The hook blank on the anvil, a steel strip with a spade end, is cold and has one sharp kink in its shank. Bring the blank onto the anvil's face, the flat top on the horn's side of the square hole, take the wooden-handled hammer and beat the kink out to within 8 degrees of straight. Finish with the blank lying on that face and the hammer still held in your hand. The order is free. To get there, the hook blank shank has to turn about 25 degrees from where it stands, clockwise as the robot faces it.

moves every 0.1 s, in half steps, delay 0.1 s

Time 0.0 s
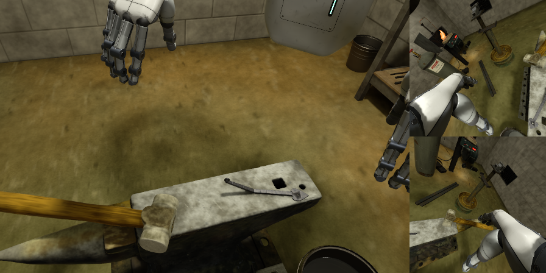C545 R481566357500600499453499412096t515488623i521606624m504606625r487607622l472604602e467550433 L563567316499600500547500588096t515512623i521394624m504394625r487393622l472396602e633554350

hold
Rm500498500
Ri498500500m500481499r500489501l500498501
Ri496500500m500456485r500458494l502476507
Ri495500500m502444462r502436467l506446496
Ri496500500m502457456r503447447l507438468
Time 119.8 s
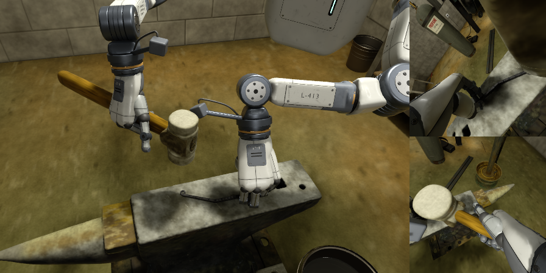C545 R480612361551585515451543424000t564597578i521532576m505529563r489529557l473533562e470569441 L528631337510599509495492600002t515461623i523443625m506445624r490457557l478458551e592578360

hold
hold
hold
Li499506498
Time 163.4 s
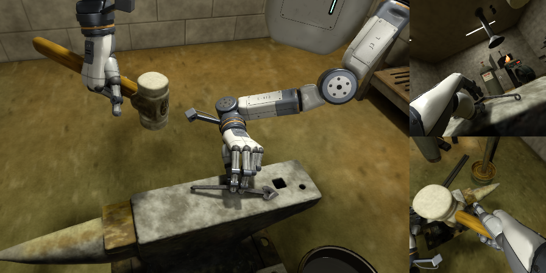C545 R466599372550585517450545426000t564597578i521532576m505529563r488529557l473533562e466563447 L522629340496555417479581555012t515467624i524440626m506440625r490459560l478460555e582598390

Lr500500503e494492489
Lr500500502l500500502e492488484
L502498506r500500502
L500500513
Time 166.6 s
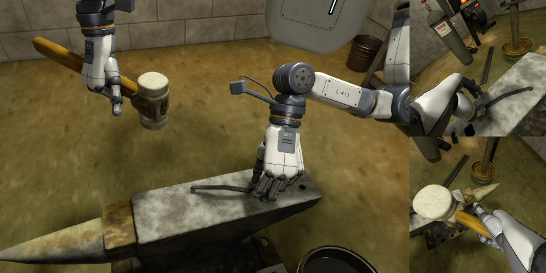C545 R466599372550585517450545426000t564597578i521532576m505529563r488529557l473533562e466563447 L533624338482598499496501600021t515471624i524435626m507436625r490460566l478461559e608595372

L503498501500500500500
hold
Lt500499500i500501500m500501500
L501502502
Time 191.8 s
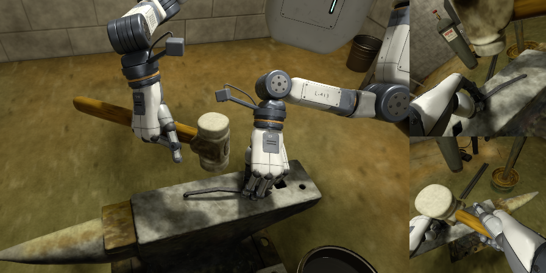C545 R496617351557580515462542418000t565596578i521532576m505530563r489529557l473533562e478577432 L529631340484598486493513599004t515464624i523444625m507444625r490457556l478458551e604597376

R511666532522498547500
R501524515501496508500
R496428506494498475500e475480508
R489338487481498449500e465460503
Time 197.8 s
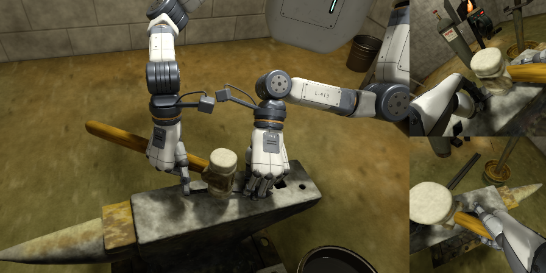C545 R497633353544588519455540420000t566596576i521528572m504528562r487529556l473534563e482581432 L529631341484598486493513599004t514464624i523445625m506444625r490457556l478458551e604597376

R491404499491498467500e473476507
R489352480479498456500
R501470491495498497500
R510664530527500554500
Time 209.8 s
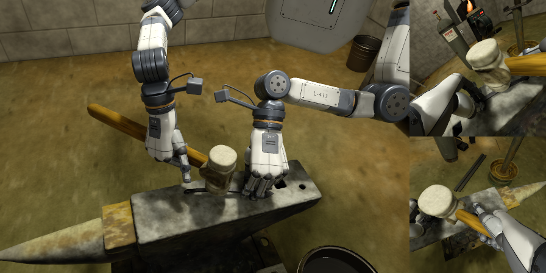C545 R498616352561578513463542417000t565596578i521534577m505530564r489529557l473533562e477576434 L529631340485598486493513599004t515464624i524445625m506445625r490457556l478458551e603597376

R508658531525496549500e532534481
R501508510501498496500e497502505
R490350491475500451500e468470517 L500500500500500500500
R495452491489502491500e489490499 L500500500
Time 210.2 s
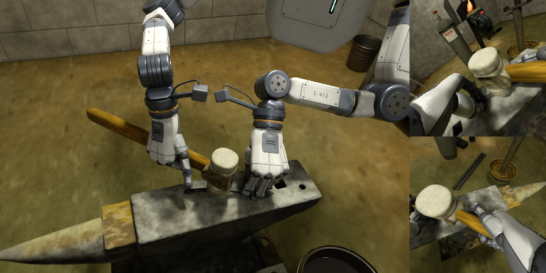C545 R498619353560578516464544418000t564596578i521533577m505530564r488529557l473533562e477577434 L529631340485598486493513599004t515464624i524445625m506445625r490457556l478458551e603597376

R509638520520498548500e532528475
R505598526517498524500e516522490
R491364486475498456500e470472517
R490396491483500468500e476476510
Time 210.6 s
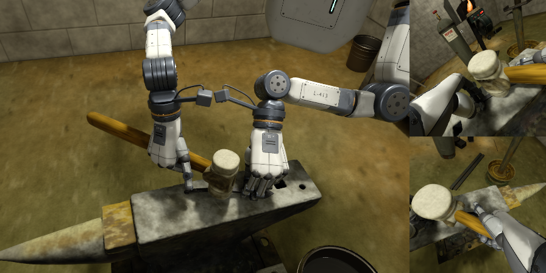C545 R498623354558580518462546419000t564596578i521534578m505530564r489529557l473532562e477577434 L529631340485598486493513599004t515464624i524445625m506445625r490457556l478458551e603597376

R504574505508498529500e519516481
R509654533525498544500e528534484
R498454501490500484500e487492511 L497500499501500497500
R489360493479500456500e470472518
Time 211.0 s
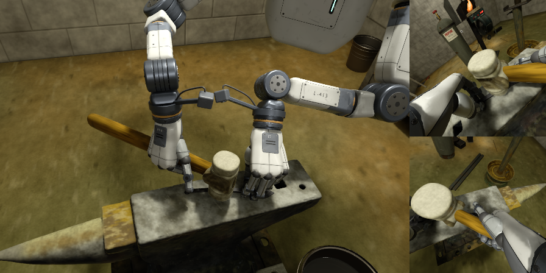C545 R498627355553582521461545420000t564596578i521533578m505530564r488529557l473533561e478578433 L529631340486598487493512599004t515464624i524445625m506445625r490457556l478458551e603597376

R496490493494500502500e498496494
R506656525523498549500e532532476
R502556518508498512500e506512498
R491348486473498452500e468468519
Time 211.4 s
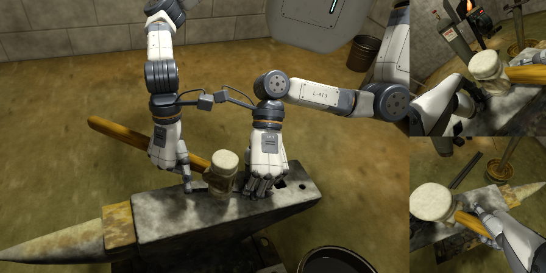C545 R498630355549584521459544420000t565596578i521532576m505529563r488529556l473533562e479578433 L529631340486598487493512599004t515464624i524445625m506445625r490457556l478458551e603597376

R492420490486502477500e483482506
R507612515514498542500e527526474
R508632531523498537500e521528489
R496402489481500468500
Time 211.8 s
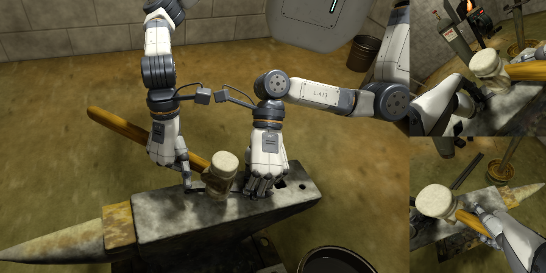C545 R499632354547586521458543420000t565597577i521531575m505529562r488529556l473533562e480579432 L529631340486598487493512599004t515464624i524445625m506445625r490456556l478458551e603597376

R487372492480500460500
R499528498501500515500 L501500502
R508658529524498547500
R501506508499498496500
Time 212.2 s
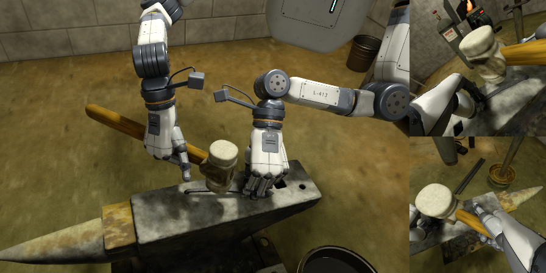C545 R498632354547586521457543421000t566596578i521531574m505529562r488529556l473533562e480579432 L529631340486598487493512599004t515464624i524445625m506445625r490456556l478458551e603597376

R490350491475498451500
R495452491490502491500 L500500500499500498500
R505640521521498550500e529526473
R477604537527498544500e507506489
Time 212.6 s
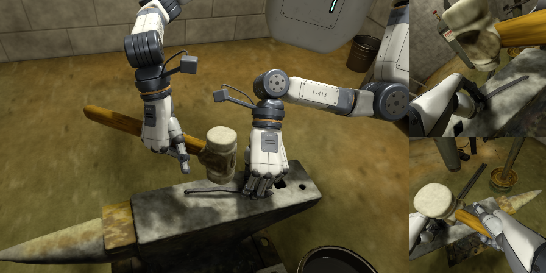C545 R498632355547585522457544421000t565597578i521532575m505529563r488529557l473533562e480579432 L529631340487598486493513599004t515464624i524445625m506445625r490456556l478458551e602597376

R433372514495498497500e457446510
R432344512493500485500e456442515
R473400496e480466503
R498482507e496496501
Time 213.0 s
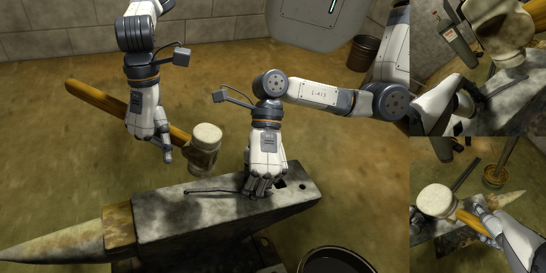C545 R489611357549585521459544420000t565596578i521534577m505530563r489529557l473532562e474570434 L529631340487598486493513599004t515464624i524445625m506445625r490456556l478458551e602597376

R496496501495500497500e497500499
Re496498501
hold
R499488498494500494500
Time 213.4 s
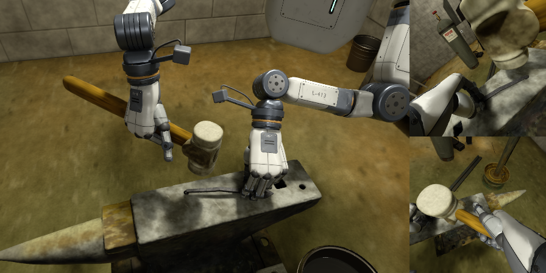C545 R489612357548585522458544420000t565596578i521534577m505530564r489529557l473532562e474570434 L529631340487598486493513599004t515464624i524445625m506445625r490456556l478458551e602597376

R524478483483502474500
R552474468471502453500
R552570485489502487500
R527704518520502548500
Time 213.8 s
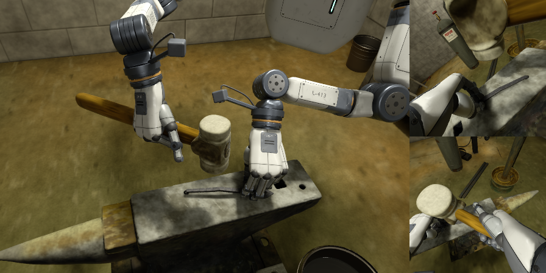C545 R497615352560579514463542417000t565596578i521533577m505530563r489529557l473532562e476575433 L529631340487598486493513599004t515464624i524445625m506445625r490456556l478458551e602597376

R508636525518500534500
R496400489478500467500e475478515
R489374491479500463500
R499526498499500517500
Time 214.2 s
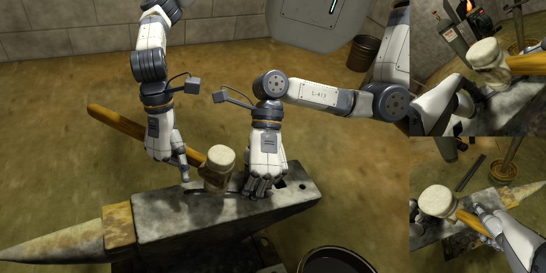C545 R497616352561579512463542417000t565596578i521534577m505530564r489529557l473532562e476575434 L529631340487598487493513599004t515464624i524445625m506445625r490456556l478458551e602597376

R508658531526498546500
R501510508501498497500 L499502498
R487346487476500453500
R494452489490502491500
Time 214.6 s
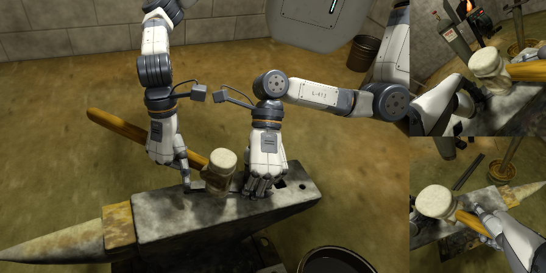C545 R497619353560579515462544418000t564597578i521533577m505530564r489529557l473533562e477576434 L529631340487598487493513599004t515464624i524445625m506445625r490456556l478458551e602597376

R509640520520498546500e531526473
R506600525517498524500e514518491
R493364485475498458500e469470515
R491394492483500470500
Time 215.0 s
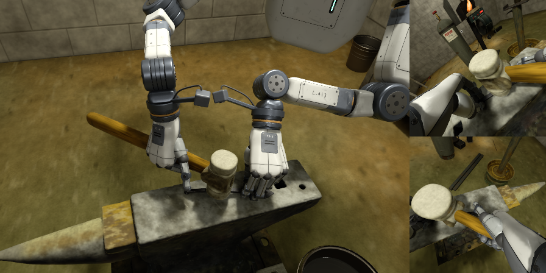C545 R497623354558580517462545420000t564597578i521534578m505530564r489529557l473532561e477577434 L529631340487598486493513599004t515464624i524445625m506445625r490456556l478458551e602597376

R504574505508498531500 L501500502
R508652531525498542500
R499456498492498482500
R491360492479498456500
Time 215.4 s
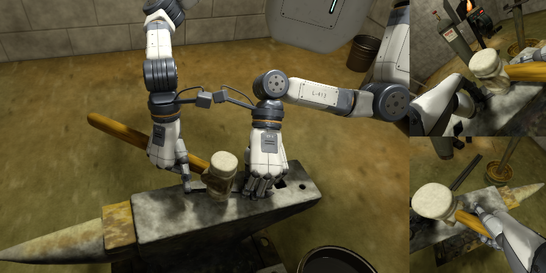C545 R498628355553582520460545420000t564596578i521533578m505530564r488529557l473533561e478578434 L529631340487598486493513599004t515464624i524445625m506445625r490456556l478458551e602597376

R496488493495500504500
R508654525523498549500e531530473
R504560518510498511500e504508494
R491348486473498452500
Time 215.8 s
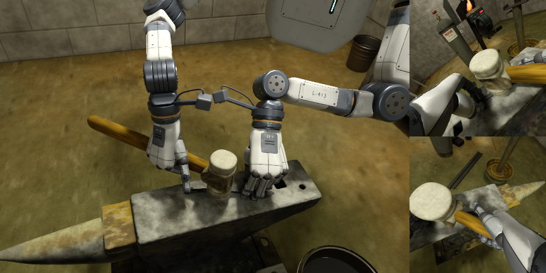C545 R498631355550584521459544420000t565596578i521532576m505529563r488529556l473533562e479578433 L529631340487598486493513599004t515464624i524445625m506445625r490456556l478458551e602597376

R492420490487502479500
R506612513514498542500
R508632529522498535500
R496402489481500468500
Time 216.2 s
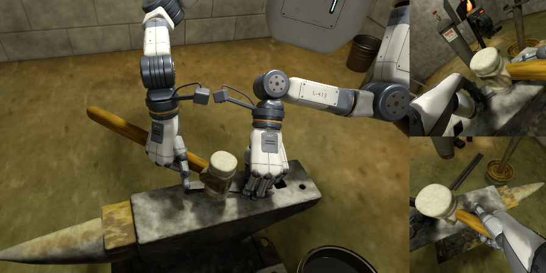C545 R498632354548585520457543420000t565597577i521531575m505529562r488529556l473533562e479579432 L529631340487598487493513599004t515464624i524445625m506445625r490456556l478458551e602597376

R489372491481500462500
R499526498501500515500
R508658529526498546500e530530475
R503510508501498497500e497498497
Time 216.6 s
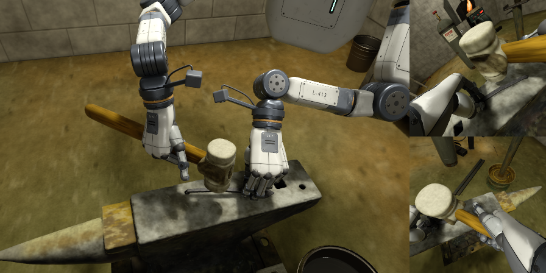C545 R498632354547586521457543421000t566596578i521531574m505529562r488529556l473533562e479578432 L529632340487598487493513599004t515464624i524445625m506445625r490456556l478458551e602597376

R489348487474500454500e468466517
R495452491489502491500e490490501
R507642521520498548500e533532472
R505602526517498524500e516524490
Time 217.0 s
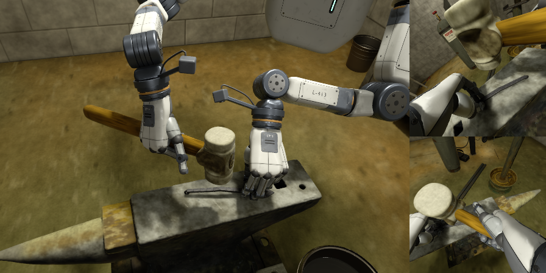C545 R498632355548585521456544422000t565597578i521532575m505530563r488529557l473533562e479578432 L529632340487598486493513599004t515464624i524445625m506445625r490456556l478458551e603597376

R492364484475498458500e472472516
R490392491483500470500e477476508
R506570504506500530500e516514480
R507654533525498542500 Lm499509495
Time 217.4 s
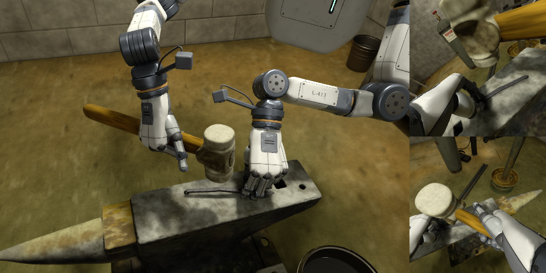C545 R497626353551584518458543420000t565596578i521533576m505530563r489529557l473533562e478576432 L529631340487598486493513599004t515464624i524445625m506445625r490456556l478458551e603597376

R498460501492500482500
R487358492479500456500
R496486493494500502500
R508656525523498549500
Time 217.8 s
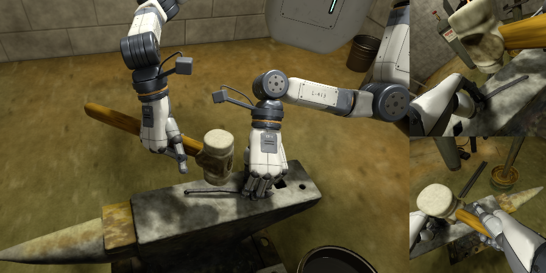C545 R497619352557581514461541418000t565596578i521532576m505530563r488529557l473533562e477575433 L529631340487598486493513599004t515464624i524445625m505445625r490456556l478458551e603597376

R504562518510498511500
R490346484473498452500e466464518
R492420490485502480500
R507614515514498542500
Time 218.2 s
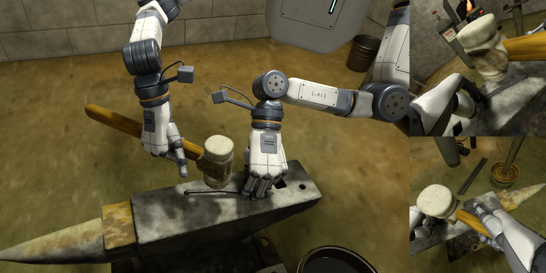C545 R497615351560580512462540417000t565596578i521532576m505530563r488529557l473533562e476574434 L529631340487598486493513599004t515464624i524445625m505445625r490456556l478458551e602597376

R484632541529498549500
R439406514499500504500
R425342517496502487500
R466386493487500487500
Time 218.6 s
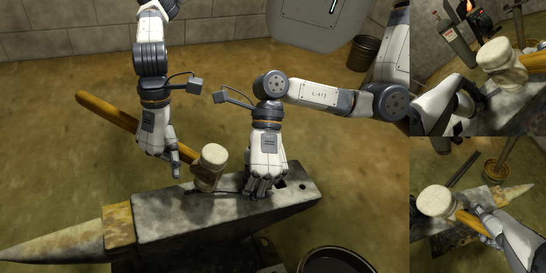C545 R488615356548585519456543421000t564597578i521533577m505530564r489529557l473533562e474571434 L529631340487598486493513599004t515464624i524445625m505445624r490456556l478458551e602597376

R497470503
hold
R497488499494500496500
R520480485486500477500
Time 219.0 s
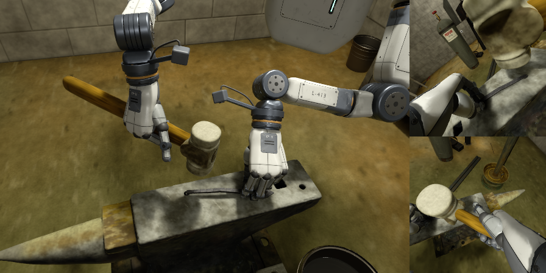C545 R488612357548585521457544421000t564596578i521533577m505530564r489529557l473533562e473570434 L529631340487598487493513599004t515464624i524445625m505445624r490456556l478458551e602597376

R553472463473500452500
R557548474486500477500e519532494
R534680514517500539500e536546482
R513668532522500545500
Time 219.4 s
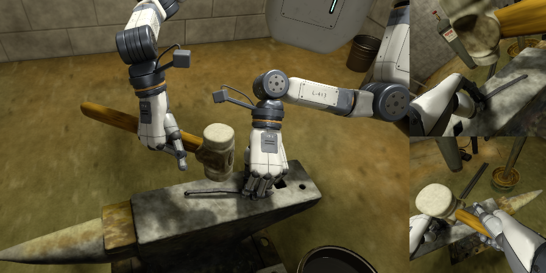C545 R497628353551584521459545421000t565596578i521533577m505530563r489529557l473533562e478576431 L529631340487598486493513599004t515464624i524445625m505445624r490456556l478458551e602597376

R497448497485500482500
R489364491478500455500
R496490493494500502500
R510654528523498549500
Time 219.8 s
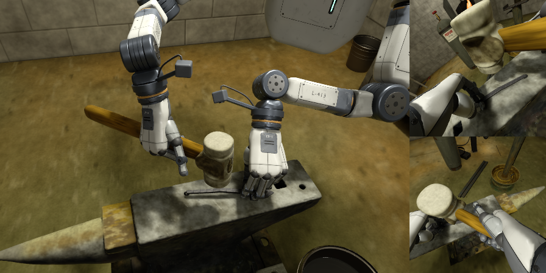C545 R497620351556581515461542418000t565596578i521533576m505530563r488529557l473533562e477575432 L529631340487598486493513599004t515464624i524445625m505445624r490456556l478458551e603597376

R503556520510498511500
R490348484474498454500e465464516 Lt502480492m500508496
R492420488487500479500
R507612515514498542500
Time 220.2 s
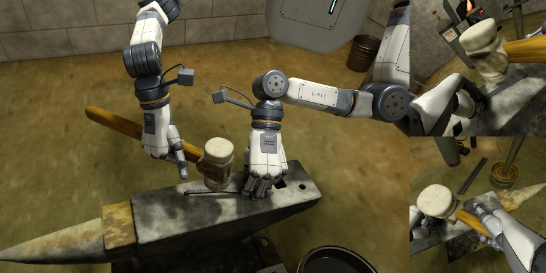C545 R497616350560579512463541416000t565596578i521533576m505530563r488529557l473533562e476574433 L529631340487598486493513599004t515464624i524445625m506445624r490456556l478458551e602597376

R505632534523498537500
R494402489483500468500
R488372489483500461500
R499526498501500516500
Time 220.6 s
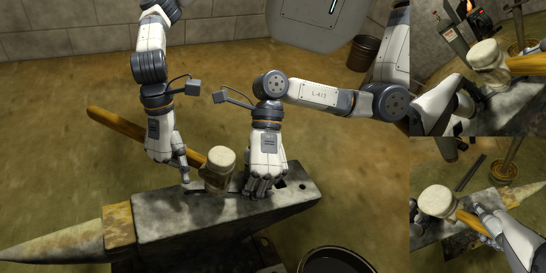C545 R497616351561578513463542417000t565596578i521533577m505530564r489529557l473533562e476575433 L529631340487598486493513599004t515464624i524445625m506445624r490456556l478458551e602597376

R509658533525498549500
R501508510501498496500e496500501
R489350487477498451500e465462516 Lt502479492m500507497
R492452490490502491500
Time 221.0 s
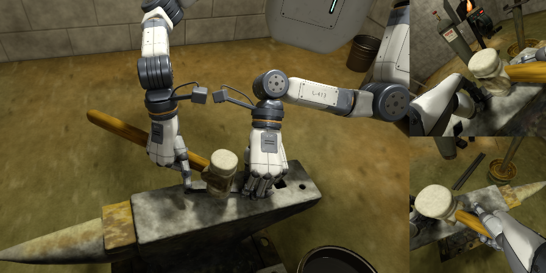C545 R497620352560578516464545418000t564597578i521533577m505530564r488529557l473533562e476575433 L529631340487598486493513599004t515464624i524445625m506445624r490456556l478458551e602597376

R508638523519498549500
R505600528517498524500 Lt501482493m500506498
R497494499494500496500 L499502498500500500500t502486495i499503499m499505498
hold
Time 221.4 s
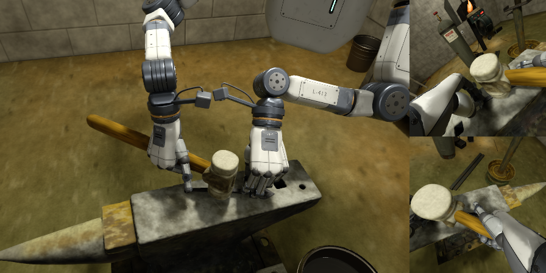C545 R497631354550585519457543421000t564597578i521532576m505529563r488529556l473533562e479578433 L529630340486598486493513599000t515458622i523450624m507447624r490456556l478458551e602597376

L500504500t502486495i499504498m499506497
hold
hold
R498498501
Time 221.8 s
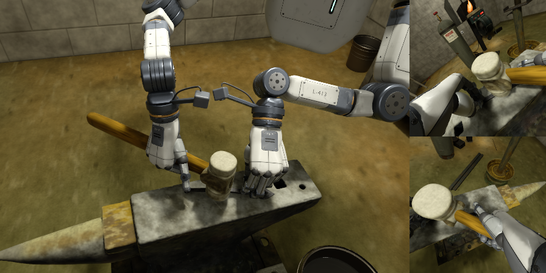C545 R498632354549585520457543421000t564597578i521532576m505529563r488529556l473533562e479578432 L529630340486598486493513599000t514458623i522449623m506447624r490456556l478458551e602597376

L500500500
L500498500
L499496498t502493497i500500499m500503498r500501502l500501501
Lt501503500i501493501m500496500r500503504l501502506
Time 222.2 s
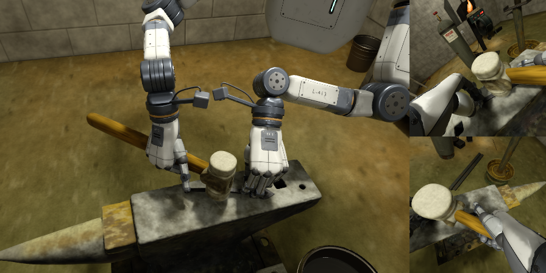C545 R498632354549585520457543421000t565597578i521532576m505529563r488529556l473533562e479578432 L529630340487598486493513599000t514458623i522449623m506446624r490457556l478458551e602597376

Lt501511502i501488502m500491501r500502506l501502505
L500496500t500512502m500490502r500501504l501501507
Lt500510502r500500502
Lr500500502
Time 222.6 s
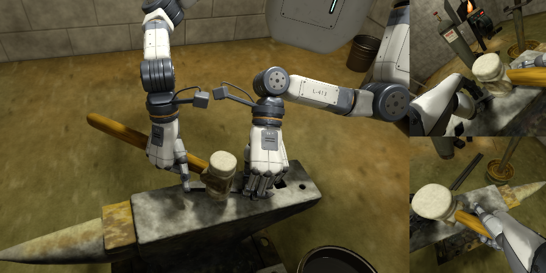C545 R497632354549585520457543421000t565597578i521532576m505529563r488529556l473533562e479578432 L528629340486598486493513599016t515469624i523438625m506437625r490459562l479461558e602597376

Lt500501500r500500502
L502500499r500500502
L504502501r500500502
L506504500
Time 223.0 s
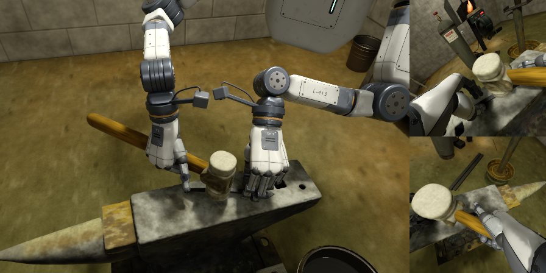C545 R497632354549585520457543421000t565597578i521532576m505529563r488529556l473533562e479578432 L529630340486598486493513599018t515469624i524437625m506437626r490459564l479460559e603597376

L506508500
L504510499r500501501
L500510500
L501510502
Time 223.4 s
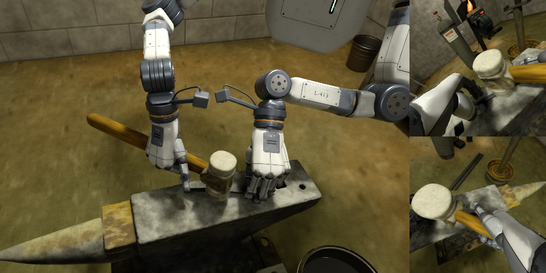C545 R497632354549585520457543421000t565597578i521532576m505529563r488529556l473533562e479578432 L530631340486598486493513599017t515469624i524437625m506437626r490460566l479460559e603597376

L501506502
hold
Lt501496501i500505500m500506500
hold
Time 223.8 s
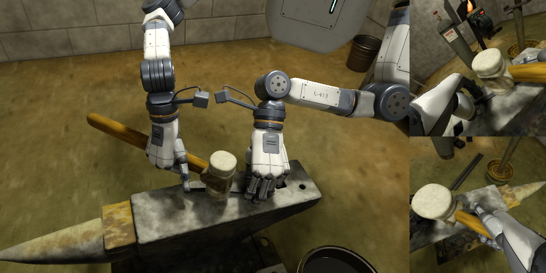C545 R497632354549585520457543421000t565597578i521532576m505529563r488529556l473533562e479578432 L529631340486598486493513599016t515468624i524438625m506437626r490460566l479460559e603597376

Li500505500
Lt501494498i500503499m500503498
Lt500497499i500501500m500501500
hold
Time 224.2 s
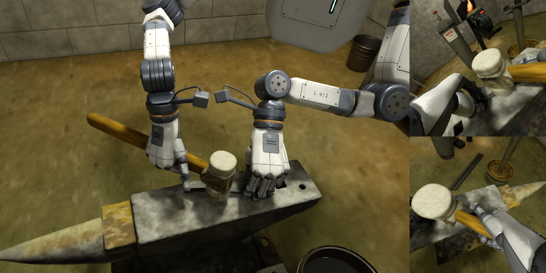C545 R497632354549585520457543421000t565597578i521532576m505529563r488529556l473533562e479578432 L529632340486598486493513599007t515465624i524443625m506443625r490460566l479460559e603597376

hold
Lt500496499i500501499m500501499
Lt501492498i499503499m500503498r500500498l500500498
Lt501493498r500500497
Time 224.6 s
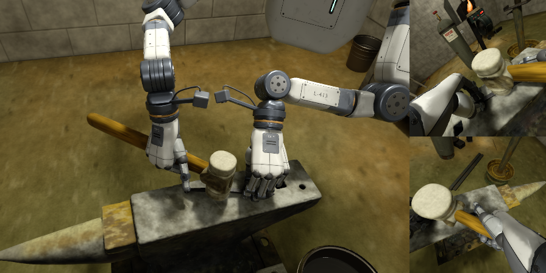C545 R497632354549585520457543421000t565597578i521532576m505529563r488529556l473533562e479578432 L529632340486598486493513599007t515465624i524443625m506443625r490460565l479460559e603597376

Ll500500497
R498488501 Li500502499r500500497
R494442500497498499500 Lm500502499r500500497l501500498
R485394499497498497500 Ll500499498
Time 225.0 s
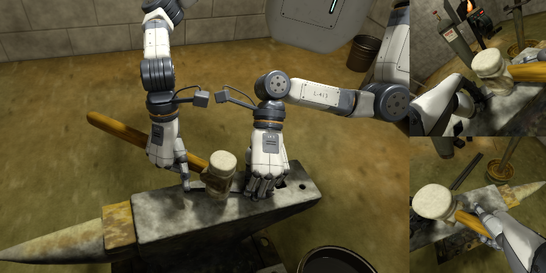C545 R497629356548585522457545421000t564597578i521533577m505530563r488529557l473533562e478577433 L529632340486598486493513599006t515464624i523443625m506443625r490460562l479460556e603597376

R465386495 Lr500499497l500499498
R444418502 Lt501492498i499503499m500504499l500500498
R457458504 Lr500499497l500499498
R485476499 Li499504499l500499498
